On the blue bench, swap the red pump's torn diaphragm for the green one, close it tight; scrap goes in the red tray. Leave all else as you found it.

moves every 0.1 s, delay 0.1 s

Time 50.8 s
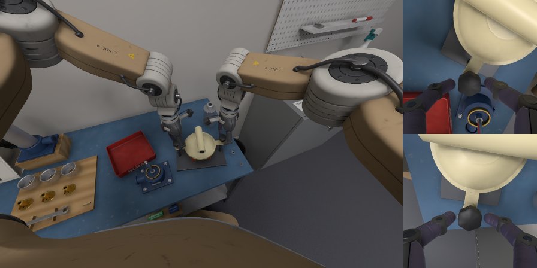C553 R525619333500600500476500597039t500472646i500528647e557533293 L476619326500600500562500421040t500528646i500472646e435515308 E507553

Li500509501
Rt500504500i500495500 Lt500494500i500505500
Rt500504500i500495500 Lt500495500
Rt500499500i500499500 Lt500485495i500521492
Rt500514495i500478491 Lt500473487i500540479
Rt500529486i500458476 Lt500467481i500548470
Rt500539477i500448461 Lt500470484i500544474
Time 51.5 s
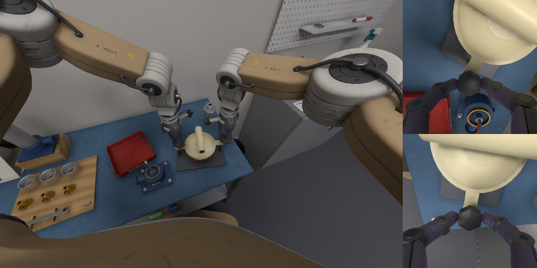C553 R525619333500600500476500597029t500477645i500522646e557533293 L476619326500600500562500422026t500521646i500478646e435515308 E507553

Ri500449463 Lt500470484
Ri500448462 Lt500470485
Rt500537479i500448463
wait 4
R500497498
hold
hold
R500497498500478500500e497493500 L500498499500478500500
R500496498500456500500 L500498499500456500500
R500496498500445500500 L500498499500446500500
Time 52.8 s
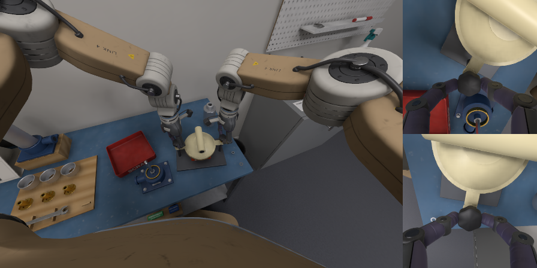C553 R524618333500600500457500590026t500479644i500521646e557530293 L476618325500600500577500436026t500520646i500478646e433517309 E507553

R500497498500444500500 L500498499500445500500
R500497498500445500500 L500498499501445500500e496509503
R500497497500444500500 L500498499501444500500
R501497497500444501500e499496499 L499498499500444500500
R501497497500444500500e499503500 L499498499500443500500
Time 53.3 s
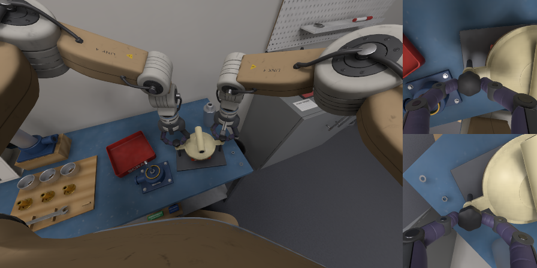C553 R524619332500600500401500514026t500479644i500521646e556526292 L476619326500600500596500527026t500520646i500478646e431522310 E507553

R501497498500444500500 L499498498500443500500i500543475
R501497497500444500500e499501500 L499498498500444500500
R501496497500444500500e498502500 L499498498500444500500e501507500
R501497497500445500500e498503500 L500498498500445501500e503499500
R501497498500444500500e497501500 L500498497500444500500
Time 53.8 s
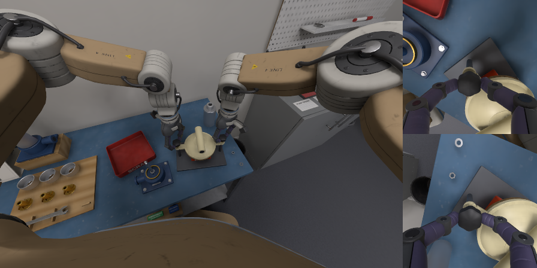C554 R524619332500600500428500431026t500479644i500521646e557526292 L476619326500600500538500593026t500521646i500478646e429526310 E507553

R501497498500444500500e498501500 L500498497500444500500e500500501
R501497498500444500500e497503500 L500498497500445500500
R501497498500445500500e499503500 L500498497500446500500e503499501
R501497498500445500500e499500501 L500498497500445500500
R501497498500444500500e499501500 L501498497500444500500e504501501
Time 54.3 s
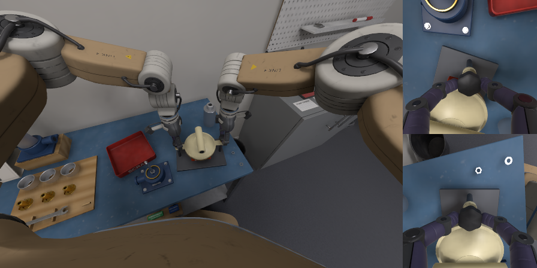C554 R524619332500600500519500402026t500479644i500521646e556526292 L476619326500600500443500582026t500521646i500478646e429526311 E507553

R501497498500444500500 L501498497499445500500e503499500
R501497498500444500500e499500501 L501498497500445500500
R501497498501444501500e500503501 L501498497500445500500e502500499
R501497498500444501500e501503501 L501498497500448500500
R501497498500443500500e499502501 L501498498500466500500
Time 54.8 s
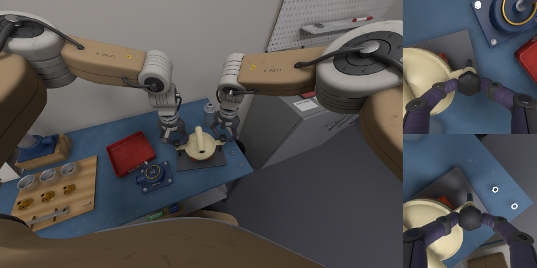C554 R524619332500600500596500473026t500479644i500521646e557526292 L476619326500600500401500488026t500520646i500478646e430526311 E507553

R501496499500448500500e497503500 L501498499500487500500
R501495498500466500500e499500500 L501496499
R501495498e499500500 L501494498
R502495498
hold
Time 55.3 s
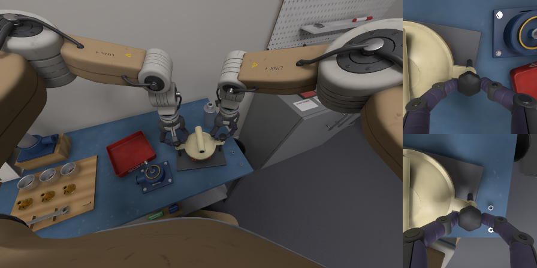C553 R524617332500600500595500532026t500479644i500521646e557525292 L476618326500600500405500468026t500520646i500478646e430526311 E507553

hold
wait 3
R501500498
hold
hold
R500498499
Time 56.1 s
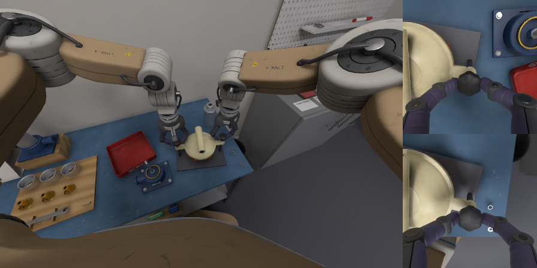C553 R525618332500600500595500532026t500479644i500521646e557525292 L476617326500600500405500468026t500520646i500478646e429526311 E507553

hold
R501497498 L500497499
R502489496 L499489500e501488498
R504484493 L497483502e498484497
R511499481 L486496508e491497499
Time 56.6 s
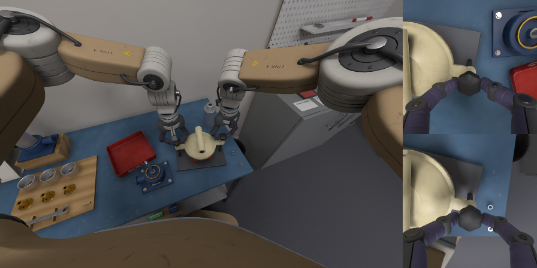C553 R525615332500600500595500532026t500479644i500521646e559523292 L475615326500600500405500468026t500520646i500478646e429522310 E507553

R517520469 L475516516e486510501
R521533463 L468529522
R522535462 L466532522
R520533463 L471534518
R518530466 L479535513
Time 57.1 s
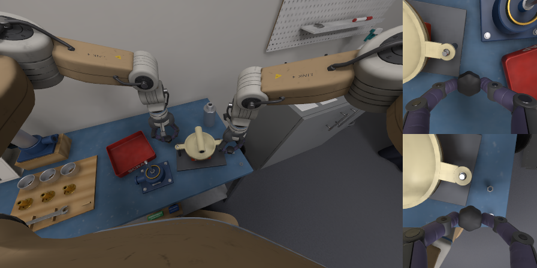C553 R533626318500600500595500532026t500479644i500521646e572527294 L463624334500600499405500468026t500520646i500478646e422528310 E507553

R513526477 L489530506
R506520489 L497521501
R502511496 L501511499
hold
hold
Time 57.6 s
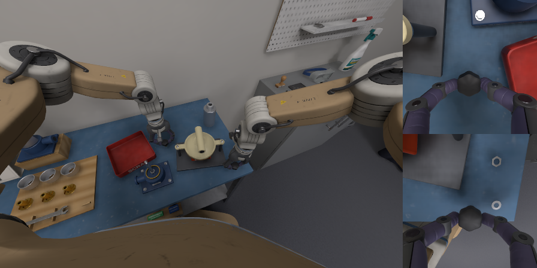C553 R538638309500600500595500532026t500479644i500521646e578535294 L457638338500600500405500468026t500520646i500478646e422537311 E507553

hold
hold
hold
R500499500
hold
hold
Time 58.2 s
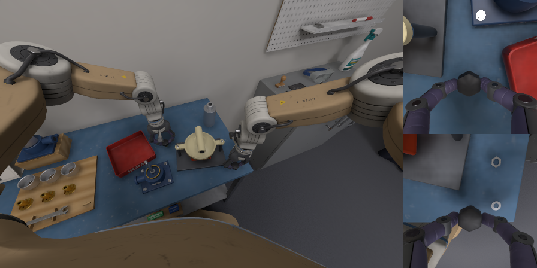C553 R538638309500600500595500531026t500479644i500521646e578535294 L458638338500600500405500468026t500520646i500478646e422537311 E507553

hold
R500502499500511500500 L500501499500511500500
R500505499500521501500 L500505499500521500500
R500508499501520501500 L500508499500520499500
R501509499501513500500 L500509499500513500500
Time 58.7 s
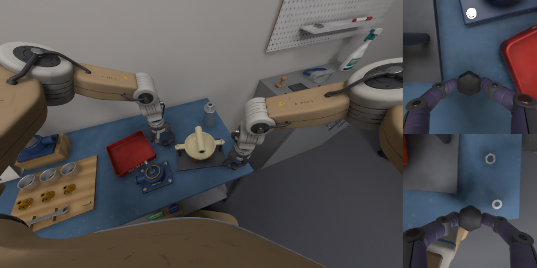C553 R538641309499600500599501511026t500479644i500521646e579538294 L458640338500600500401500489026t500520646i500478646e422538311 E507553

R500508498 L500508499
R500506498500502500500t500529486i500457475 L500506498500502500500t500477490i500535484
R500503499t500510497i500483495 L500503498t500492497i500513496
Rt500499500i500501500 Lt500501500i500499500
Rt500497500i500503500 Lt500503500i500497500
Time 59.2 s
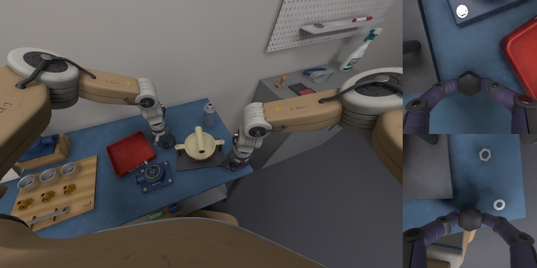C553 R538643309500600500600500505028t500477645i500522646e578540294 L457643339500600500400500494028t500522646i500477647e423540311 E507553

Rt500497500i500503500 Lt500504500i500496500
Lt500506500i500495500
Li500497500
Rt500499500i500502500
Rt500498501i500503500
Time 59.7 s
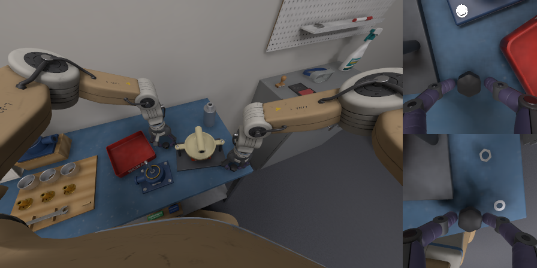C553 R537644309500600500600500506034t500475645i500525646e578541294 L457643338500600500400500494040t500529646i500472647e423540311 E507553

Rt500498501
R501499499t500498501
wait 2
R500490498 L500489499
R500482498 L500479499e500485501
R500479499504500502500 L500470499500499500500
